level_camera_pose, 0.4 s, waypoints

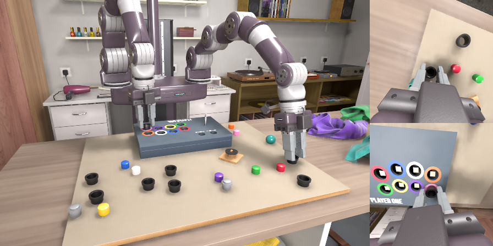R -130 273 747, -1 100 4, -86 1 -51, 30. L 313 314 598, 11 97 -23, -91 0 -42, 30. Base. Camera 353, 0 34 94, 100 0 0
R467568437499600504414501449030 L578578399511597477409500458030 B500500500

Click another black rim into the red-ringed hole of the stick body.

R467570437500600503414501449000 L578579399510597478409500458000
